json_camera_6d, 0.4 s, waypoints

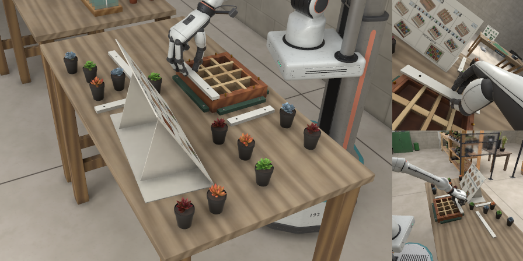R -26 -213 1681, 2 85 53, -89 26 -38, 22, tips 21 41 177, 34 85 179, 9 85 178, -14 61 80, -31 59 72. Base. Camera 914, 1 -80 -60
{"arm": {"position": [-0.026, -0.213, 1.681], "rotation": [0.457, 0.467, -0.757, -0.889, 0.255, -0.380], "gripper": 0.022, "thumb": [0.021, 0.041, 0.177], "index": [0.034, 0.085, 0.179], "middle": [0.009, 0.085, 0.178], "ring": [-0.014, 0.061, 0.080], "little": [-0.031, 0.059, 0.072]}, "base": [0.000, 0.000, 0.000]}

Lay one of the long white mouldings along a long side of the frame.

{"arm": {"position": [-0.026, -0.207, 1.685], "rotation": [0.457, 0.473, -0.753, -0.889, 0.251, -0.382], "gripper": 0.008, "thumb": [0.023, 0.061, 0.172], "index": [0.032, 0.073, 0.175], "middle": [0.008, 0.078, 0.174], "ring": [-0.014, 0.061, 0.079], "little": [-0.030, 0.059, 0.073]}, "base": [0.000, 0.000, 0.000]}
